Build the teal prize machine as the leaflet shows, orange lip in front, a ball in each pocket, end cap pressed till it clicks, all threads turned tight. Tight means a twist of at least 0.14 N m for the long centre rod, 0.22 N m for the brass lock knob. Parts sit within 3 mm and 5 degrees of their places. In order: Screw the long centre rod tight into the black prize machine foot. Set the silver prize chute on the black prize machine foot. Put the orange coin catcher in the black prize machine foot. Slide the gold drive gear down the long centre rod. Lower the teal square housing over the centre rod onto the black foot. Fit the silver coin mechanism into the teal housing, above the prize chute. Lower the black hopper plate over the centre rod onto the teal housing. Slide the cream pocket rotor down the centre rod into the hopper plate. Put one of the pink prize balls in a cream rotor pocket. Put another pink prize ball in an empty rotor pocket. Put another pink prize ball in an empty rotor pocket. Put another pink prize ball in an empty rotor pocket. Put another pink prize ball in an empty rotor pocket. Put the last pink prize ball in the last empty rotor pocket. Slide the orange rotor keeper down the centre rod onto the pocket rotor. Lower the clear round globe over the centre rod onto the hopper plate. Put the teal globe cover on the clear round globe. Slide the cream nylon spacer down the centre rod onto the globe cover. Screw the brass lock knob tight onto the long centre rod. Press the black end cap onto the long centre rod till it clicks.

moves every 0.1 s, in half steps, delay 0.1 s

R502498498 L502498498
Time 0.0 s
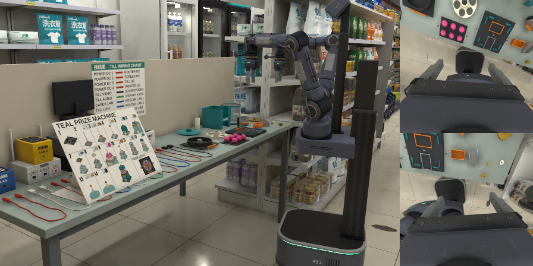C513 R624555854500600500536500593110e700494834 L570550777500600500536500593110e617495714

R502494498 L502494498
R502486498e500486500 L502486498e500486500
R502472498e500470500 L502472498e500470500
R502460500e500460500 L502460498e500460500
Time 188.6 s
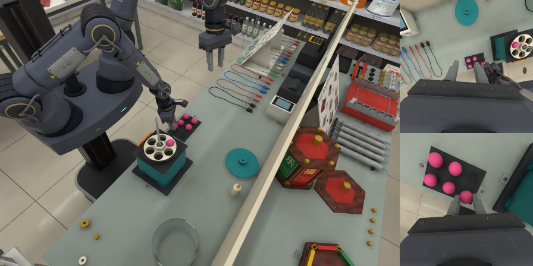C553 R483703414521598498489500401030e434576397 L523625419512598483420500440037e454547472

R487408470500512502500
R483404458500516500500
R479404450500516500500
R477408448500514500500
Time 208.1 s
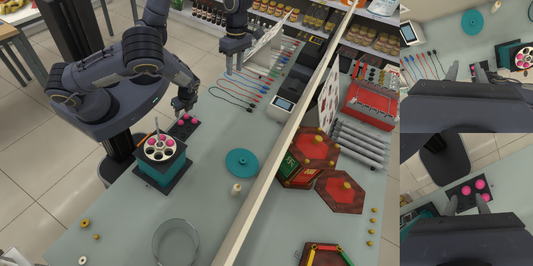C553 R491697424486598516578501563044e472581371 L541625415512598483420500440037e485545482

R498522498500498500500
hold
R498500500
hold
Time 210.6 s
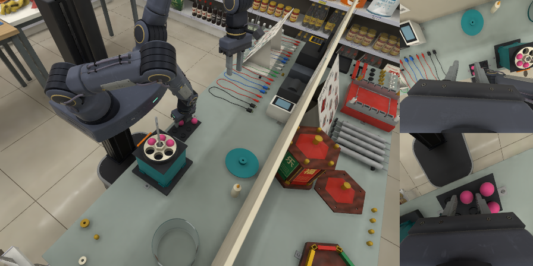C553 R490713424487598516577500564044e478591376 L540625415512598483420500440037e485545482

hold
hold
R498500500500500500468
hold
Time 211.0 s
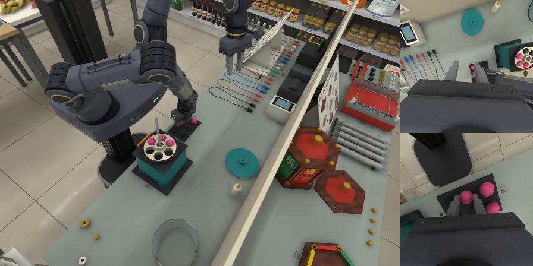C553 R490713424487598516577500564030e478591376 L540625415512598483420500440037e485545482

hold
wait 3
R496476500 L496480500
R498452498 L496460500
R508440494500498498500 L496438498
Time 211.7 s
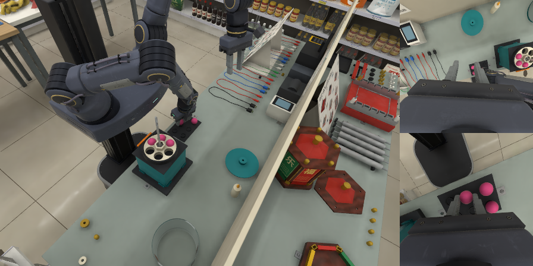C553 R490708424487598516577500564030e476587375 L540621415512598483420500440037e484545483

R522442486502496500500 L496424498
R547450473500496500500 L498420500502500500500
R571460459500494500500 L498426500
R585466452500494500500 L498444498
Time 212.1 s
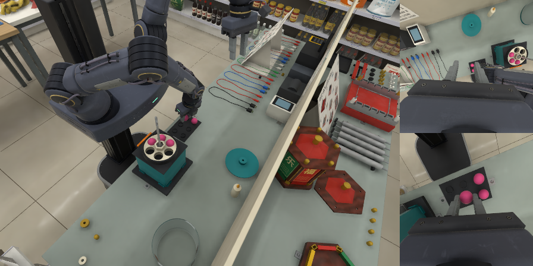C553 R501698419487598516575499566030e473584367 L540604415512598483420500440037e482545484

R589470450500494500500 L496464498
R591470450500494500500 L496480500
R591472448500494500500
R589474450500494500500
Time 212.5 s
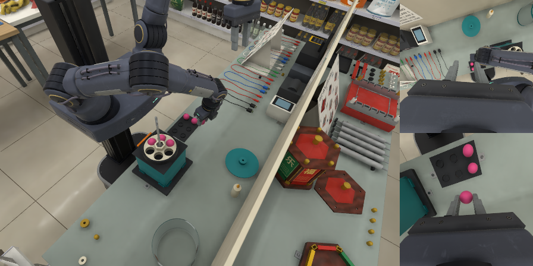C553 R520691408485598515572500570030e475591362 L540599415512598484420500440037e482545484

R591472448500494498500
R587470444500494498500
R579468440500494498500
R565464433498494498500
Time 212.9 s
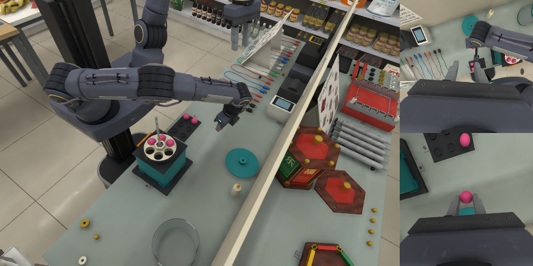C553 R540685396485598515568499573030e479600363 L540600415512598484420500440037e482545484

R546458429498494500500
R514456428
R479458434500496498500
R445458439500494498500
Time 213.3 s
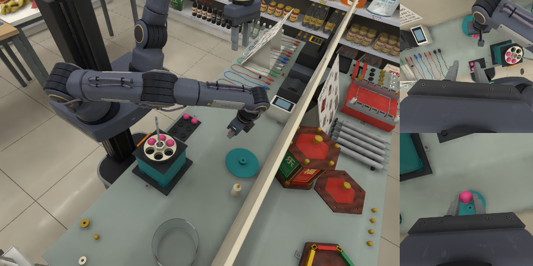C553 R544677381485598514565499576030e478600360 L540600415512598484420500440037e482545484

R421460446500494500500
R409466456500494502500
R401468462500494502500
R397472468500494502500
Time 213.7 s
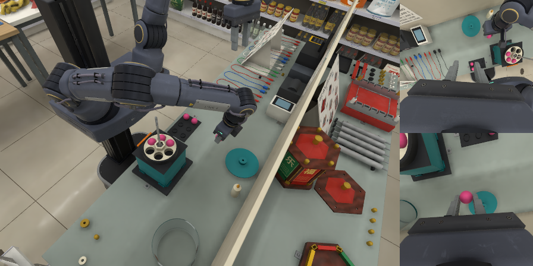C553 R526669370484598513562499579030e463584346 L540600415512598484420500440037e482545484

R395474470500494500500
R395476472502494500500
R395476472502494502500
R393478470500494502500
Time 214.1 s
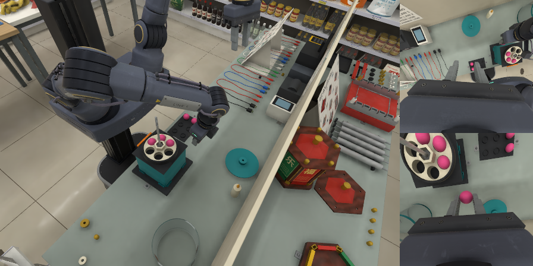C553 R503664364484598513558499581030e445571338 L540600414512598484420500440037e482545484

R397482470500494502500
R410494476500494502500
R432508483
R462526489500496500500
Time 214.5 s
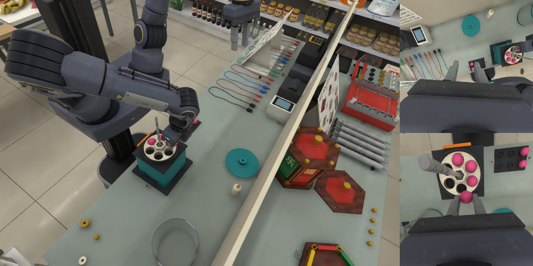C553 R485663358483598512555500584030e430564335 L540599414512598484420500440037e482545484

R486536496
R498538500
R498534502
R498528502
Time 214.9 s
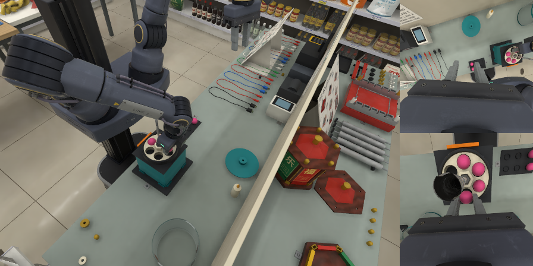C553 R483671358482598512554500584030e433567333 L540600414512598484420500440037e482545484

R498522500
R498512500
hold
hold
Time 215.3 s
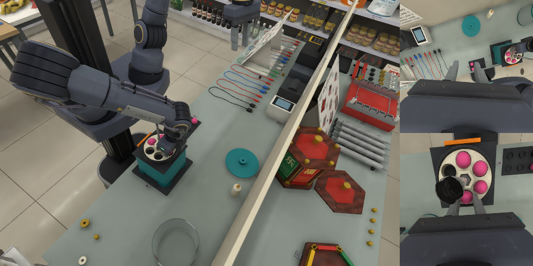C553 R483674357483598512554500584030e434568333 L540600414512598484420500440037e482545484

hold
R500498502
hold
R500498502
R500498502 L500500502
hold
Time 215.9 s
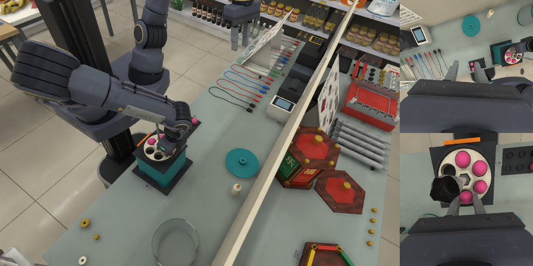C553 R483674358483598512554500584030e434568333 L540600414512598484420500440037e482545484

L498498502
hold
R498500502500500500510
R498500502500500500507
hold
R500498500
